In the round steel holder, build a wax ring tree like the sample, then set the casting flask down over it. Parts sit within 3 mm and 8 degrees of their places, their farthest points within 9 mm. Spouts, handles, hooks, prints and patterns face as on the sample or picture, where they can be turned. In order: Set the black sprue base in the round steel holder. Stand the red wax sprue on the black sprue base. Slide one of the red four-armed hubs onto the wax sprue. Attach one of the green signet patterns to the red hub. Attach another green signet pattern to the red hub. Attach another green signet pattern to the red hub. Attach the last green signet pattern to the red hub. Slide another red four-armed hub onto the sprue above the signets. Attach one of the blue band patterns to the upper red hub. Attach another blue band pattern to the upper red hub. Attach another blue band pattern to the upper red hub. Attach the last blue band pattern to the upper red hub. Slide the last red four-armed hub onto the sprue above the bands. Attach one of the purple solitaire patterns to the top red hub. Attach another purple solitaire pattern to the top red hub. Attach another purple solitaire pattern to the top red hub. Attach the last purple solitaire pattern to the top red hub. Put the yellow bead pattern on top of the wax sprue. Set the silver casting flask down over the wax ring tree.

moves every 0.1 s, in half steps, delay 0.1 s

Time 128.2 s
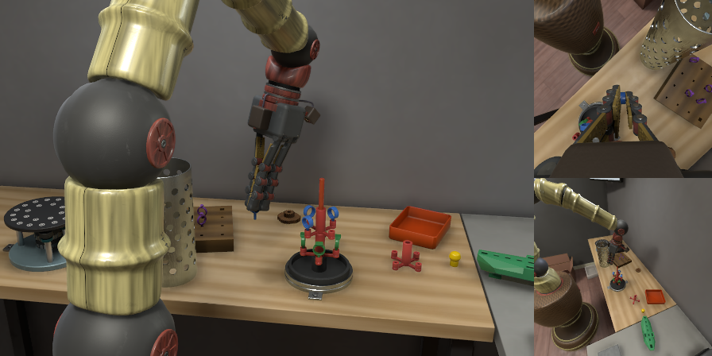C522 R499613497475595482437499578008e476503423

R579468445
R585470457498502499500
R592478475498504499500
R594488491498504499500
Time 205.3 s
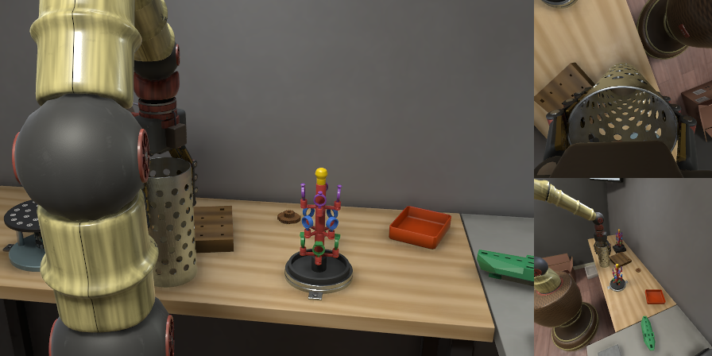C522 R454621502500600500447500415100e458501409

R529428500
R548414495
R564412494
R571414497
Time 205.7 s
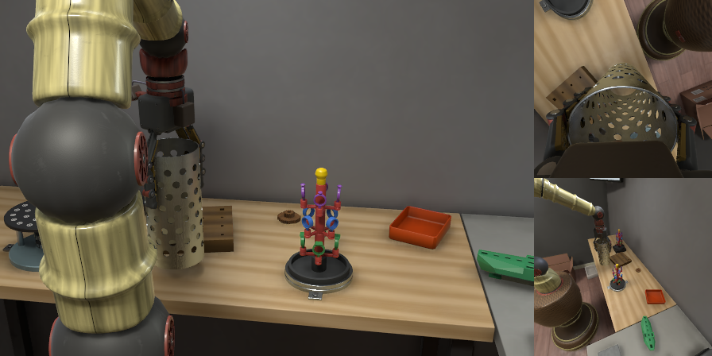C522 R461607501500600500447500415100e459499402

R575416498
R575416498
R573416498
R573416498
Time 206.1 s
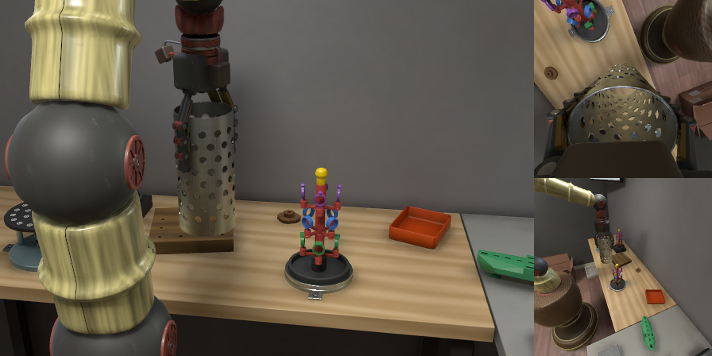C522 R477590501499600500447499415100e461497400

R573416498
R573418498
R573418498
R574420496
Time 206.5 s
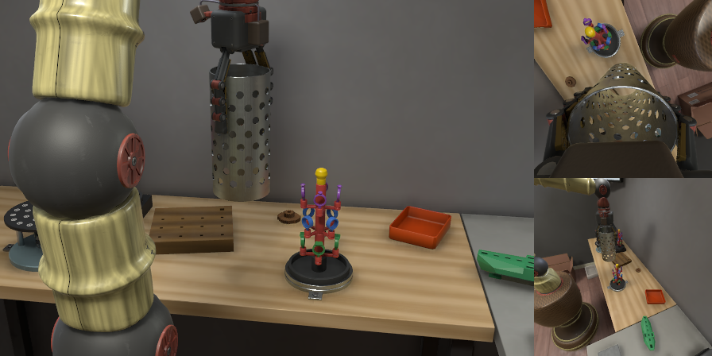C522 R493574501499600500447499415100e463496401

R579428496
R586442494
R588464493
R585484492
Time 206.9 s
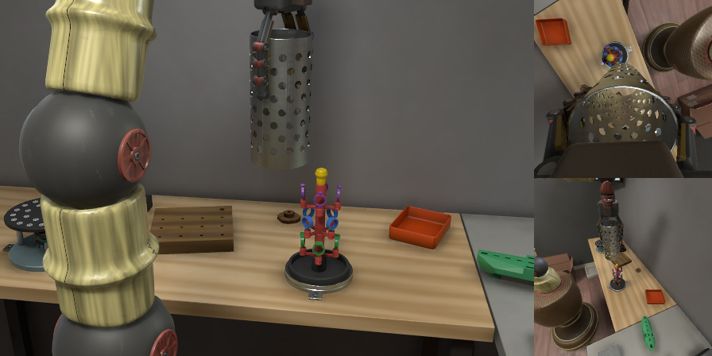C522 R511561500499600500447499415100e468497405

R565502492
R543508493
R516504494
R502496496
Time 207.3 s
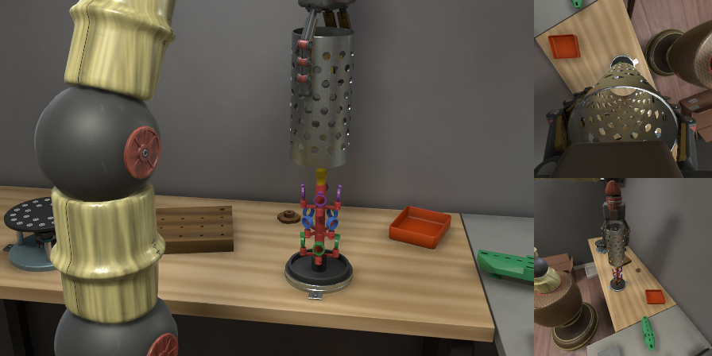C522 R524563499499600500447500415100e471497408

hold
hold
hold
hold
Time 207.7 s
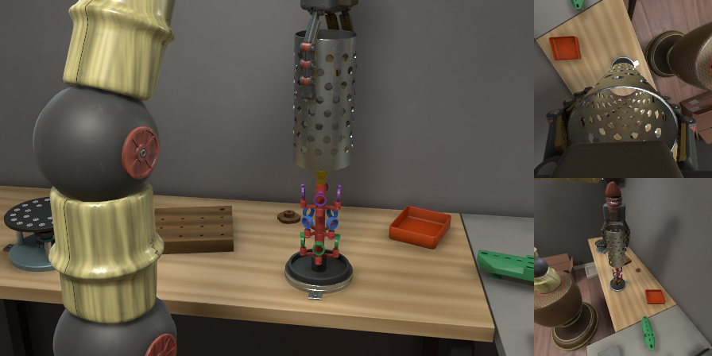C522 R524563499500600500447500415100e471497408

R495492496
R494490495
hold
hold
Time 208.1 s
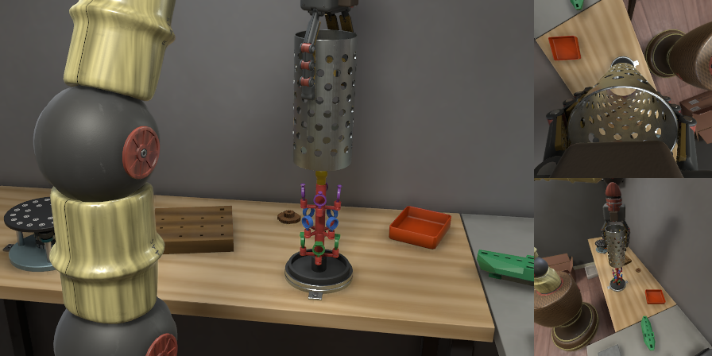C522 R524563499500600500447500415100e471497407

hold
R498512499
R498532499498500499500
R498546499
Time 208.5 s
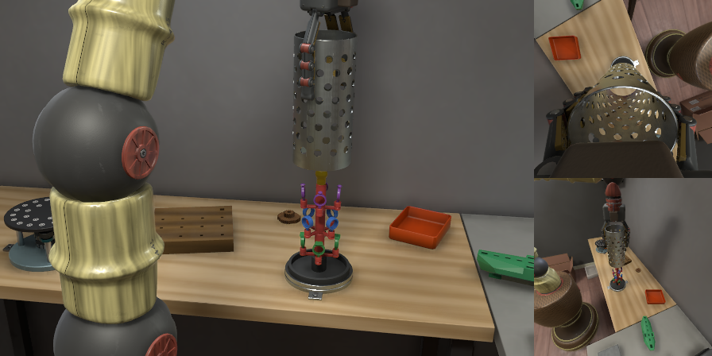C522 R524566499500600500447500415100e471498408

R497550501
R496556498
R497558497
R497558497
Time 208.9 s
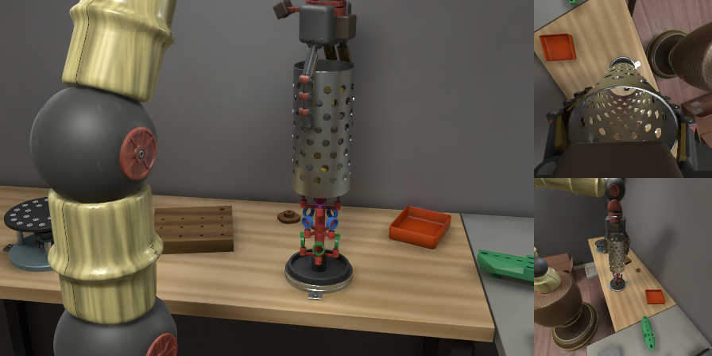C522 R524579499500600499447499415100e472499409

R499558497
R499560497
R499560497
R497560497
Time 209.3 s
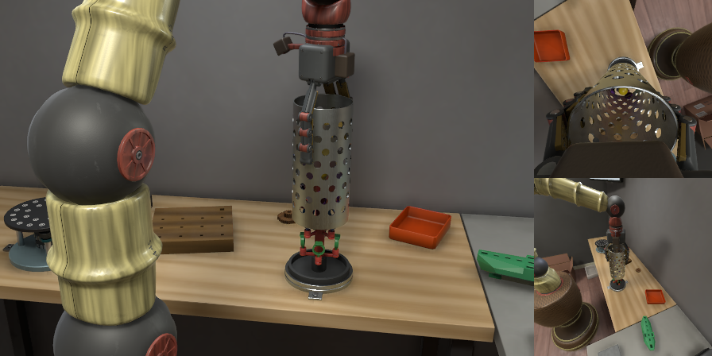C522 R524595499500600499447499415100e473500411

R497558497
R499550497
R499538497
R499528497
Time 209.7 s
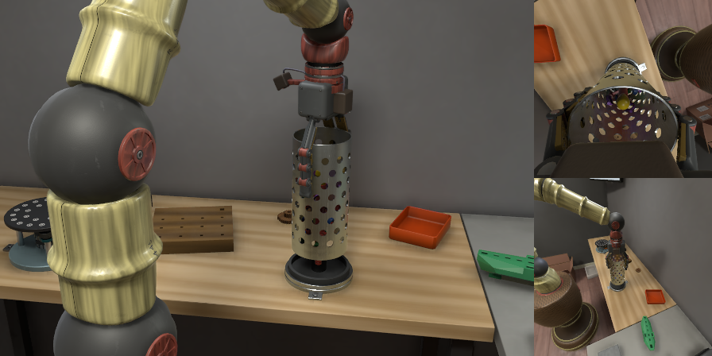C522 R524608499500600499447499415100e475502414

R497518497
R497504497
hold
hold
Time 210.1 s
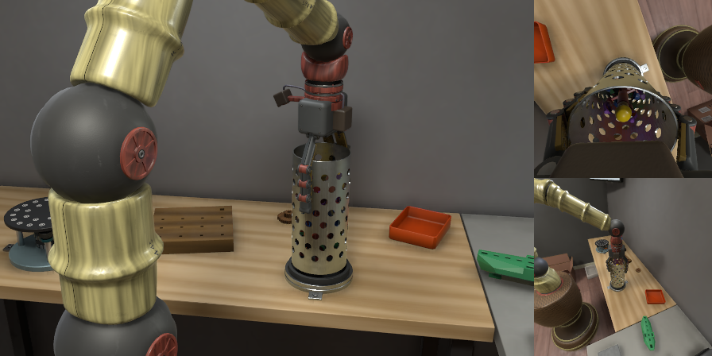C522 R524613499500600499447499415100e475503415

hold
R498492499
hold
R498492499
hold
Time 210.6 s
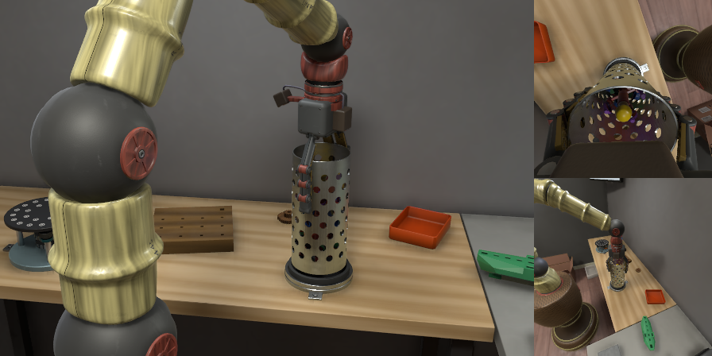C522 R524613499500600499447499415100e475503415

hold
R499492497
R500494496
R500496496
R500496496
R497498497
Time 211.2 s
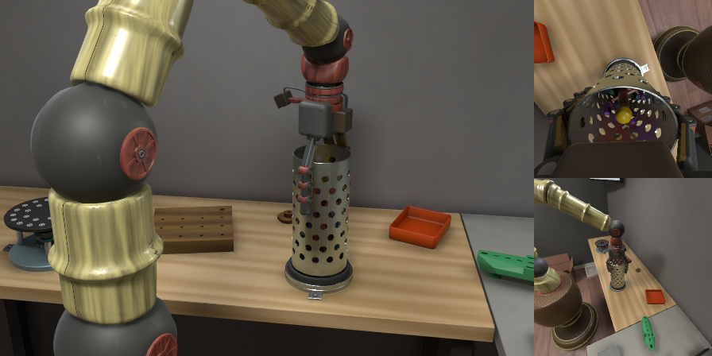C522 R524614499500600499447499415100e476503416

R497500497
R499502497
R499504497
R499506497
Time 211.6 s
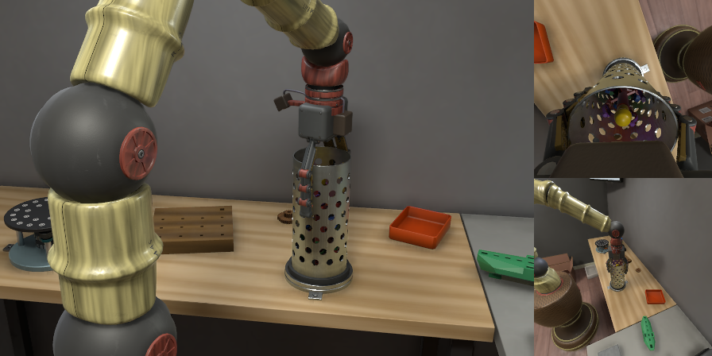C522 R524615499500600499447499415100e476503416

R499506497
hold
R496504498
hold
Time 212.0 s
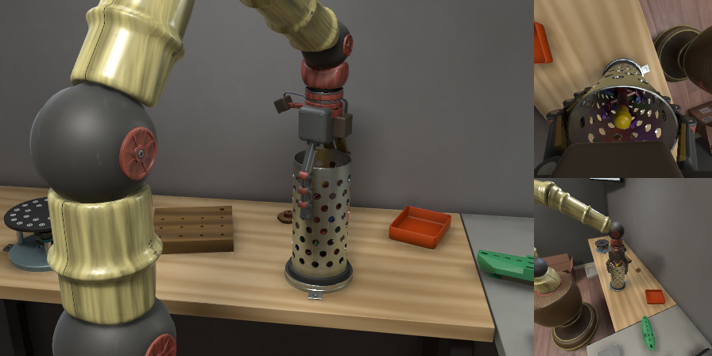C522 R524616499500600499447499415100e476504416

R499502497
hold
R498506499
R498512499
